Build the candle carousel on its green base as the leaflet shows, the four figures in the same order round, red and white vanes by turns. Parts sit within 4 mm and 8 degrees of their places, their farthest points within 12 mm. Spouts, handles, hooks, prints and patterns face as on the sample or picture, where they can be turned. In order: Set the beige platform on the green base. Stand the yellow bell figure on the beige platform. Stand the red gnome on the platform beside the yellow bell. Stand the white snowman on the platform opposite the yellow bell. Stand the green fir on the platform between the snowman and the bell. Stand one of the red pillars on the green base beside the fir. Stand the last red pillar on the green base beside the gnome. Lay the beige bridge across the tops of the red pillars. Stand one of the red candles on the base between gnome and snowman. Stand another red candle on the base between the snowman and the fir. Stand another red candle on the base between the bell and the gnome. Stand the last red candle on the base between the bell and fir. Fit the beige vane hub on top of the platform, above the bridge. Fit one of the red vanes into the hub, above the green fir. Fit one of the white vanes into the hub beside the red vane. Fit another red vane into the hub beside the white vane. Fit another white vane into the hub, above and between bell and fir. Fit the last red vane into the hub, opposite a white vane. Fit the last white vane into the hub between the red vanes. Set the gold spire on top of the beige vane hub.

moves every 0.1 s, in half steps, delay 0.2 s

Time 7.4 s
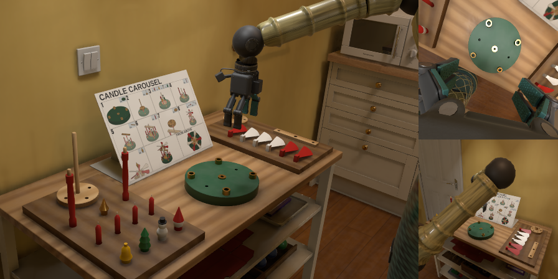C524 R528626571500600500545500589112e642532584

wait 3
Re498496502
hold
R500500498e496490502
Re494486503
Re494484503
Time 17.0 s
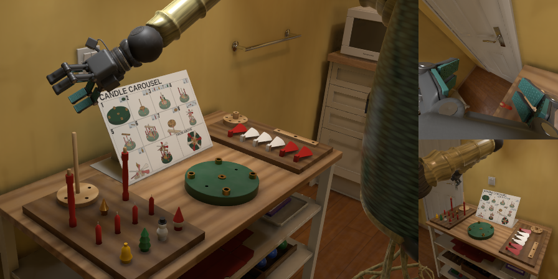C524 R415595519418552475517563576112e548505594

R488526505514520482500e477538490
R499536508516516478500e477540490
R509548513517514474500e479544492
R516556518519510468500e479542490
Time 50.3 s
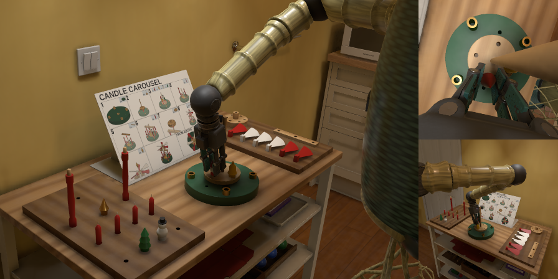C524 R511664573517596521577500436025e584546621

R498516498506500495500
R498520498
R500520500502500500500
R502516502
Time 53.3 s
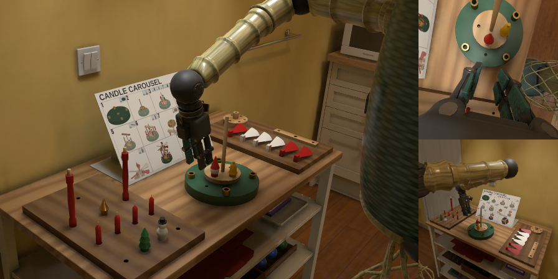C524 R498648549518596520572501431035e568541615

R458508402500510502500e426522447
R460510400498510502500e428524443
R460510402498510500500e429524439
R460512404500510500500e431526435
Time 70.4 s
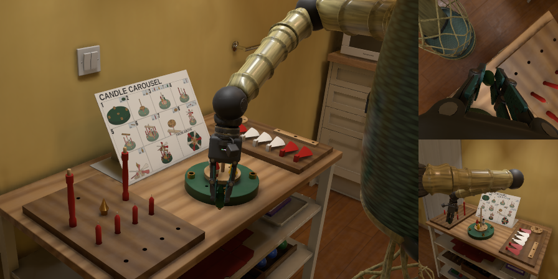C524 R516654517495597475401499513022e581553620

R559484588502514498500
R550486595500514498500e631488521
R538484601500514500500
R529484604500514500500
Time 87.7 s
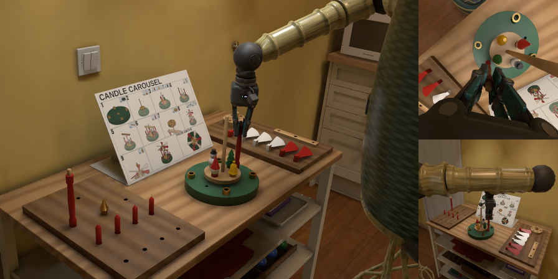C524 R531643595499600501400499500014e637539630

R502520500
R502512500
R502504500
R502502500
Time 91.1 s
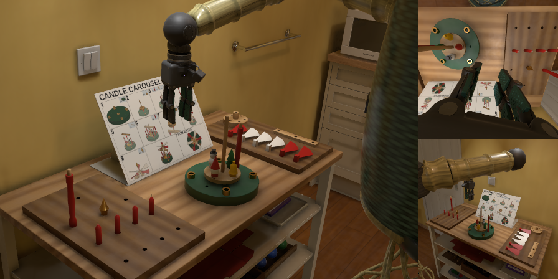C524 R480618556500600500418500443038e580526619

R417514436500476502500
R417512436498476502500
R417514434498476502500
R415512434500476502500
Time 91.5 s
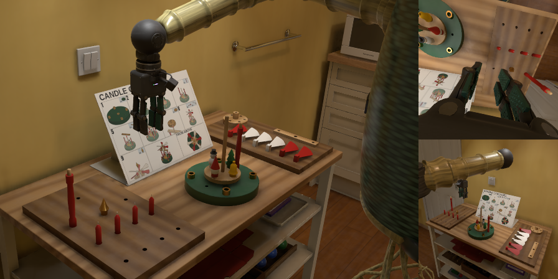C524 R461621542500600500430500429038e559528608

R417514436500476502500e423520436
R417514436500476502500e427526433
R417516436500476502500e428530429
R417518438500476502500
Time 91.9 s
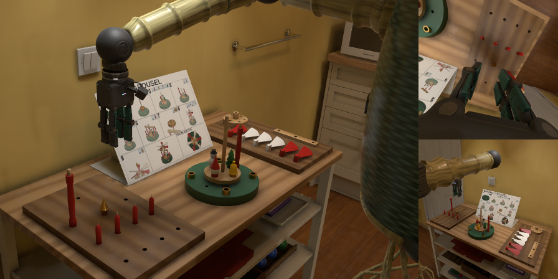C524 R443624528500600500444500417038e541531594

R419520440500476502500
R430524447500480502500
R446526459500484502500
R468526479500490502500
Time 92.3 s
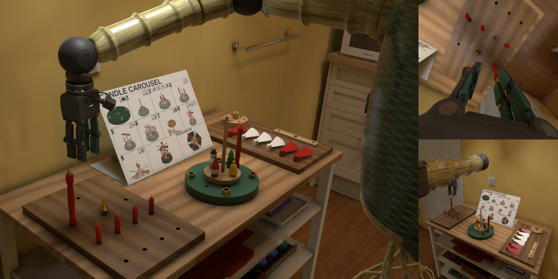C524 R425628514500600499460499408038e525538578

R487522493500494502500
R498510500
R500502500
R500500500
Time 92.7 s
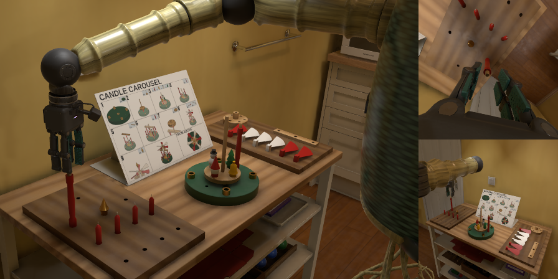C524 R419633510500600499467499406038e519543568

hold
R500500502
hold
hold
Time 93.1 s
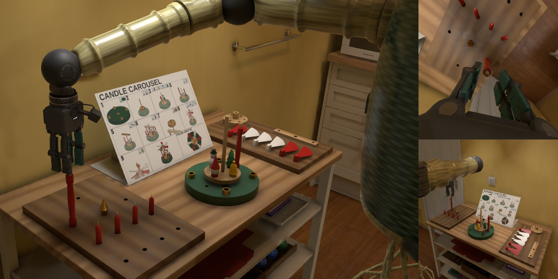C524 R419634510499600500467499406038e519543568

R502500502
hold
hold
hold
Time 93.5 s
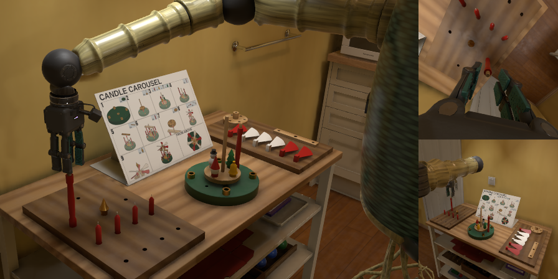C524 R419634510499600500467499406038e519543569

R500514500502500500500
R502530500
R502546500
R500550502
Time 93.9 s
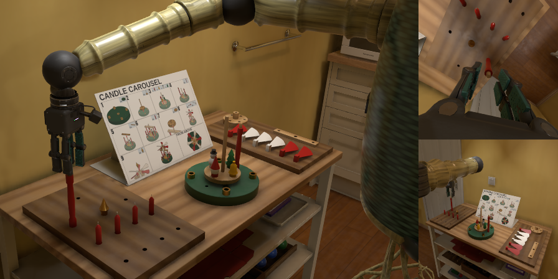C524 R419636511499600500467500406038e519543569

R500540500502500500500
R500524498
R502512498
hold
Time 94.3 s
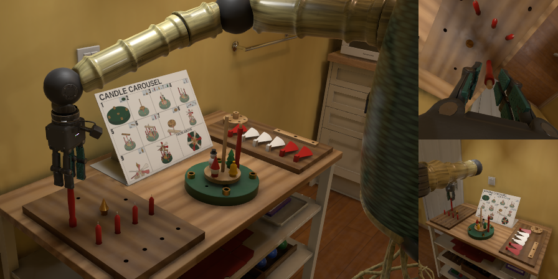C524 R419645511500600501467501406038e518548567

hold
hold
hold
hold
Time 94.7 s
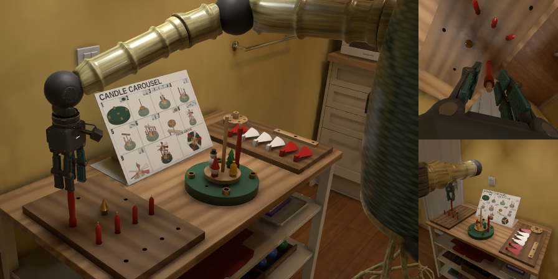C524 R419646511500600501467501406038e518549567

R500498498
R500500496
hold
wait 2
R500498500500502500462
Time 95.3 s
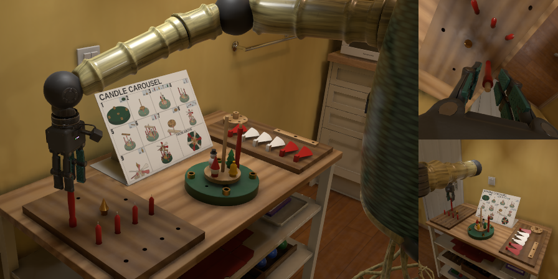C524 R419646510500600501467501406038e518549566

hold
hold
hold
hold
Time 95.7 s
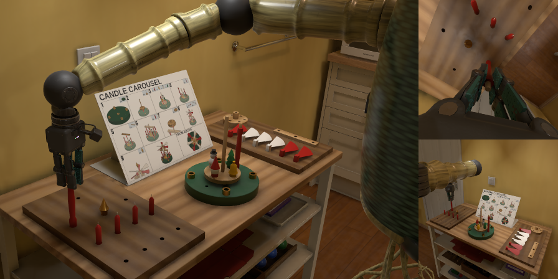C524 R419646510500600501466501406014e518549566

hold
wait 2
R502486500
R502468500500498500500
R508444503500492500500
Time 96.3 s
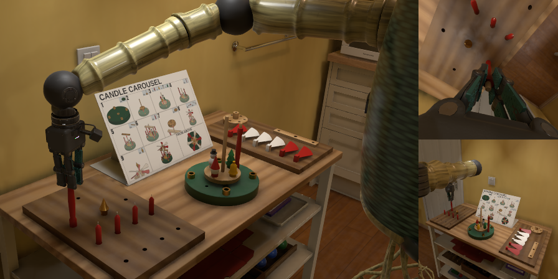C524 R419646510500600501466501406014e518549566

R519428510500486500500
R547428525498478500500
R575446543498470498500
R590462551500466498500e567474586
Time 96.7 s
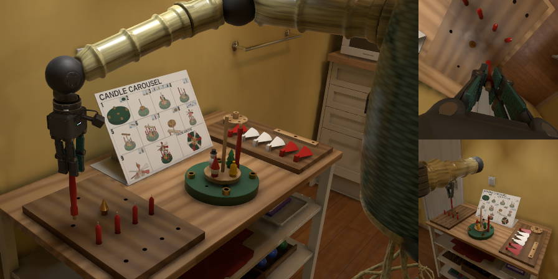C524 R421635511499600501471501404014e520542570

R596474552500464498500
R598484552500464498500
R598488554500466498500
R600488556500466498500
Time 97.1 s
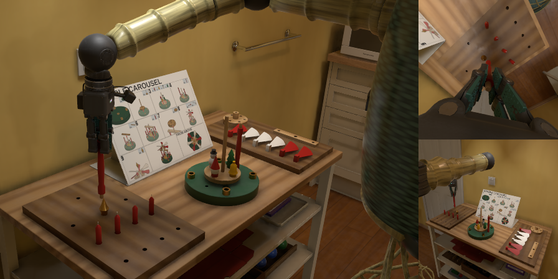C524 R439625521498600501495501400014e534535588

R600488556500464498500
R600490554500464496500
R598490554500466496500e591496559
R596494556500466498500
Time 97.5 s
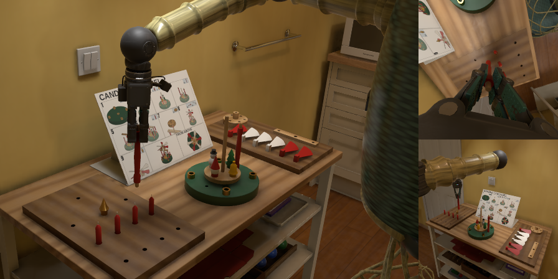C524 R461623533498600501522501402014e552530604

R598498558500466498500
R597500560500464498500
R593510561500464498500
R583528564500466498500e598518538
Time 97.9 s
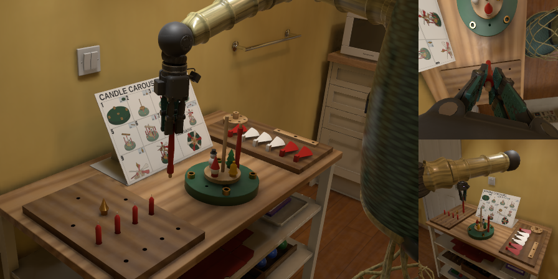C524 R482621545499600500546501411014e573529616

R573542567502466498500e592526533
R558554558502470498500
R539554544500476500500
R521544524500484500500
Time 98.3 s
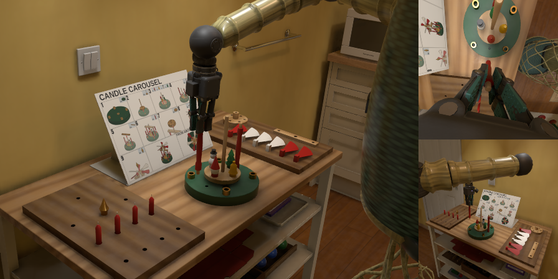C524 R501626559499600500568500426014e595532625

R507532507500492500500
R500518500
R500508498
R500502498
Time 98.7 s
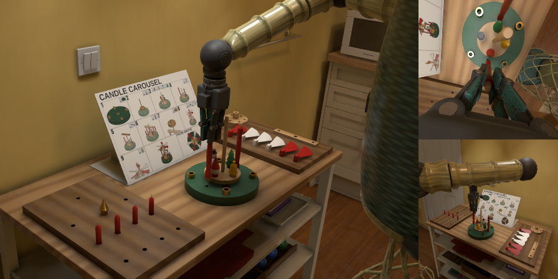C524 R507636566500600500577500436014e601536627

R500502498
hold
hold
hold
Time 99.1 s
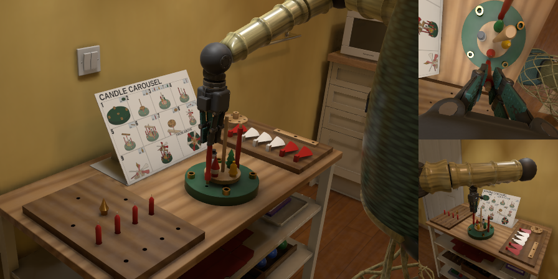C524 R507638566499600500577500436014e601536627

R498502500
R496506500
R496506500
R498506498
R502508500
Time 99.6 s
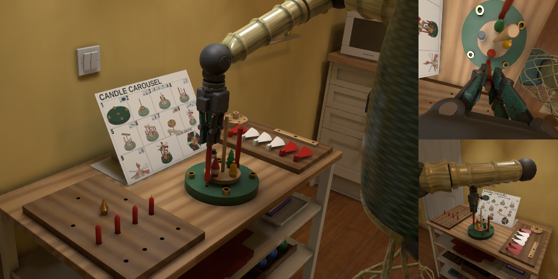C524 R506639566499600500577500436014e600537626

R502508500
R502508500
R500510498
hold
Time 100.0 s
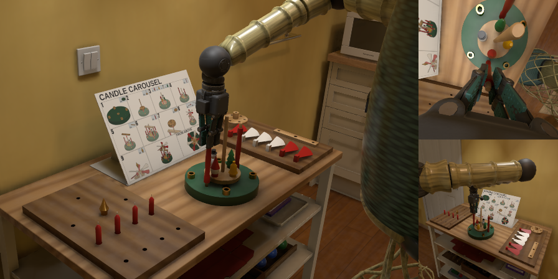C524 R506640566499600500577500436014e600537626

hold
hold
R500514498
R500524498
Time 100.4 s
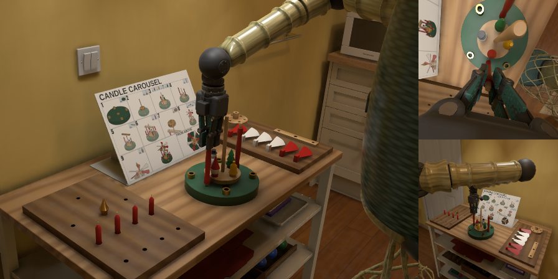C524 R506641566500600500577500436014e599537626

R500530498
R500532500
R500528500
R502520502
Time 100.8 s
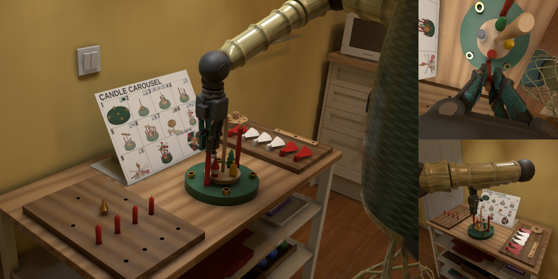C524 R506644566500600501577501436014e598538626

R502512502
R500504502e502508500
R500502500e498506498
Re500504500
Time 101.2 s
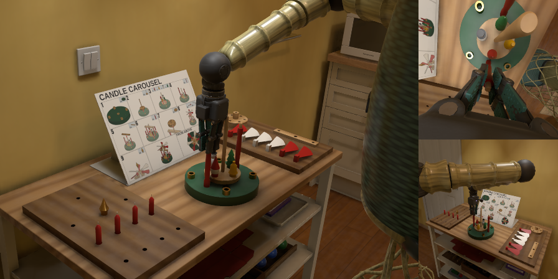C524 R506644566499600500577501436014e598538626

hold
hold
R500500500502500500518
hold
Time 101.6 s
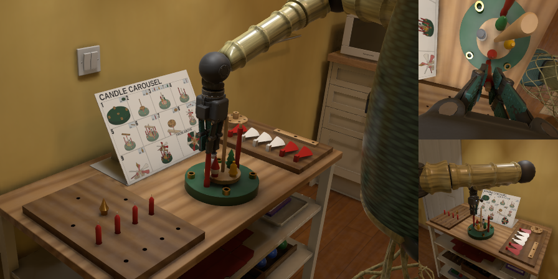C524 R506644566499600500577501436014e599539626

hold
R500500498
hold
hold
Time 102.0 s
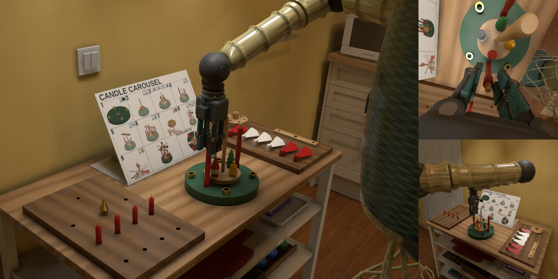C524 R506644566499600501577501436032e599539626

hold
R500482500500500500518
R500462500
R502432500500504500500
R506410501500512498500
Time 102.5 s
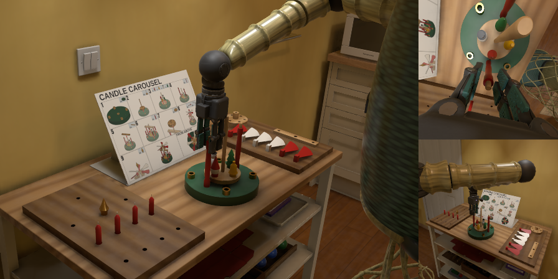C524 R506642566499600501577501436040e599539626

R520402516500522498500e551468509
R539414532500528500500
R562444552500530500500
R575474563500530500500
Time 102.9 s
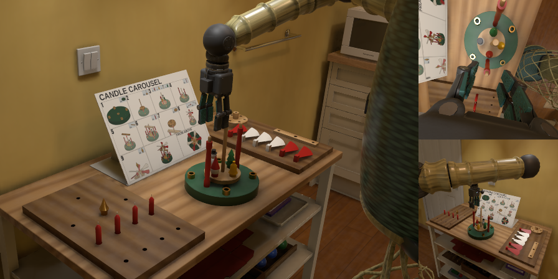C524 R509623568499600501569501427050e606532627

R581504568500530498500
R581520568500532498500
R579530568500532500500
R581534568500530500500
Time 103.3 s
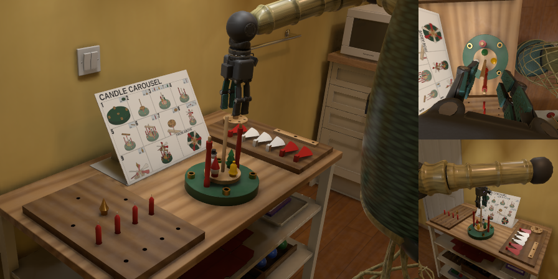C524 R525619582499600500550501414050e629532629

R579534568502530498500
R575536569502532498500
R570536571502532500500
R570534575500530500500
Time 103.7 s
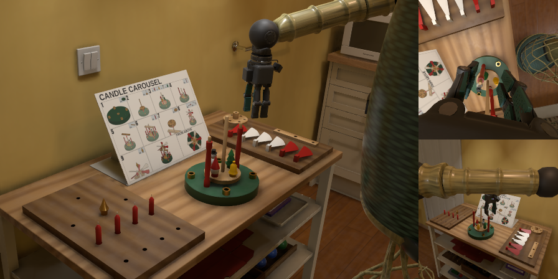C524 R543627597499600500529500404050e653538628

R568534577500530500500
R564536580502532500500
R561536580502530500500
R559534580502530500500e550510481
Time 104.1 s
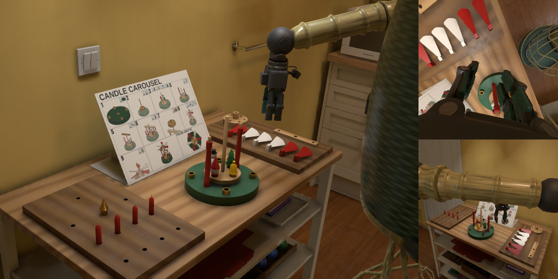C524 R559635614499600500505500400050e672544623

R557534585502532498500e541504484
R555534587502530498500e533504485
R551534587502530500500e527508487
R551534589502530500500e521506490
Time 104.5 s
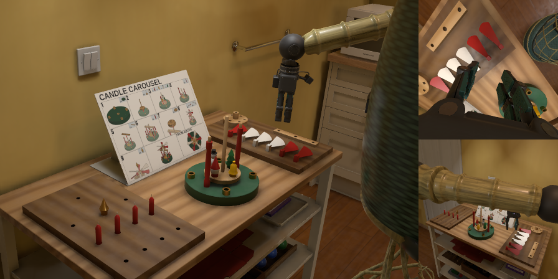C524 R572643633500600501481501402050e684546618

R549538587502530500500e512502495
R547540586502532500500
R545546584502532500500
R542550576502530500500
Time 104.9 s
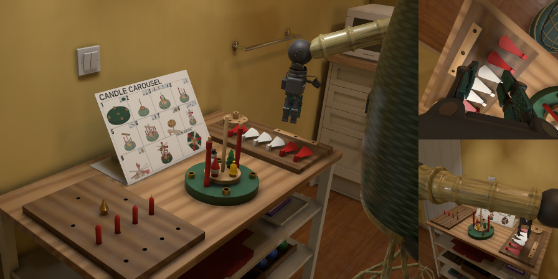C524 R583651653500600501459501409050e688547616

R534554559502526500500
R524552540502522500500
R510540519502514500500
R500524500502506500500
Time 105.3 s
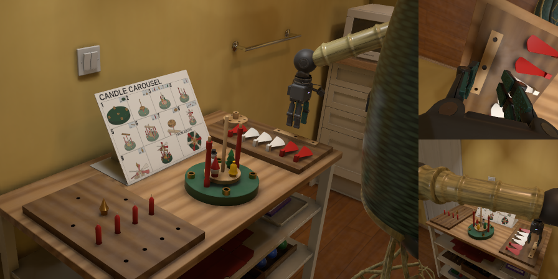C524 R593665670500600501439500421050e684547618

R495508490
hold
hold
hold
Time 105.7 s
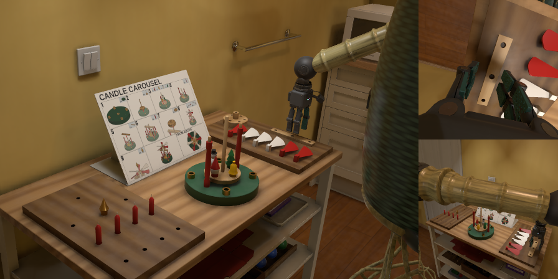C524 R593669672500600501437501423050e683547618

hold
R489494475
R486496465
R488498463
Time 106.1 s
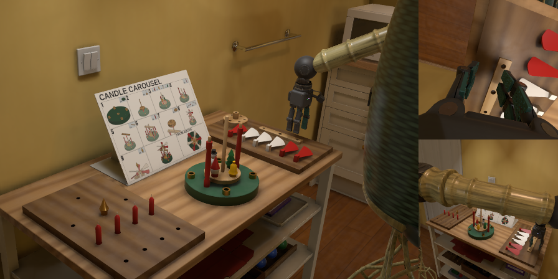C524 R593669671500600502437501423050e684547618

R493498469
R496500476
R496502484
hold
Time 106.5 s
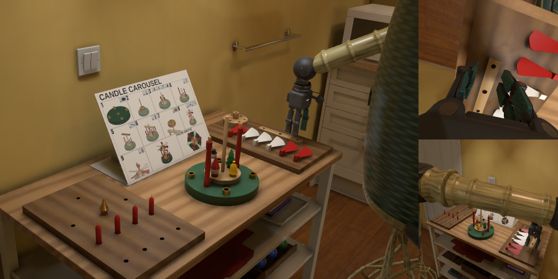C524 R591668665500600502437502423050e685547617

hold
hold
hold
R499504494
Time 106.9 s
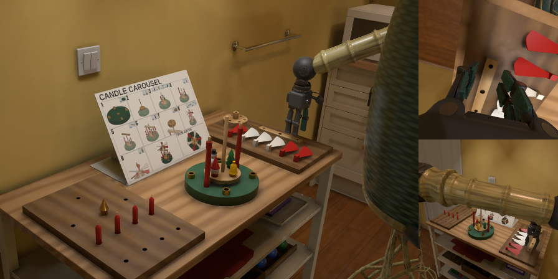C524 R591668664500600502437502423050e685547617

R499506494
R499506494
hold
hold
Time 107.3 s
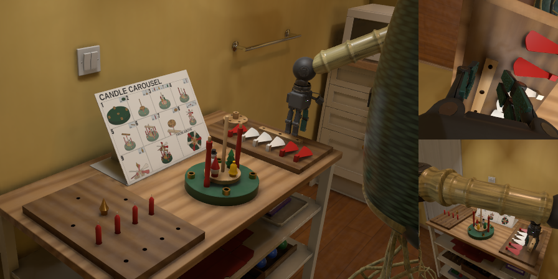C524 R591668664500600502437501423050e685547617

R496492500
R488482505
R466482522498502498500
R447490536
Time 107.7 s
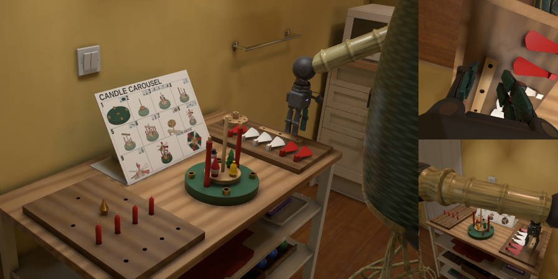C524 R590667665500600502437501423050e684547617

R446508538
R459524528498500500500
R479526514
R494520503
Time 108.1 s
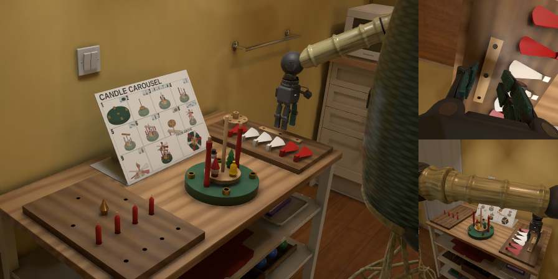C524 R580666672501600500436501423050e674545622

hold
R499504494
hold
hold
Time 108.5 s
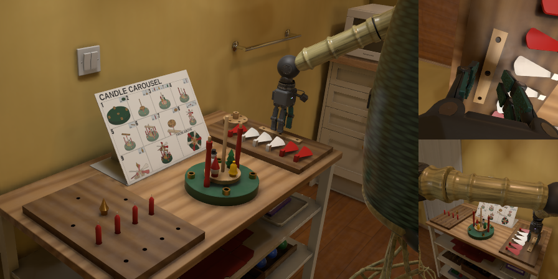C524 R579670674500600500436500423050e667545624

hold
R502500496
R502498496
R502498496
R502498496
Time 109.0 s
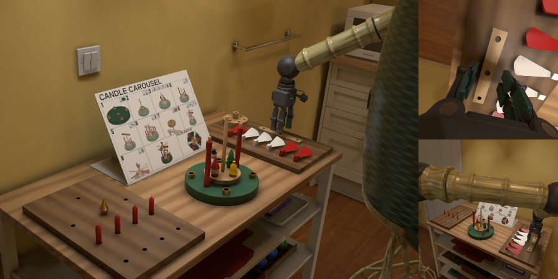C524 R578670674500600500436500423050e667545624

hold
hold
hold
R500510496
R502520496
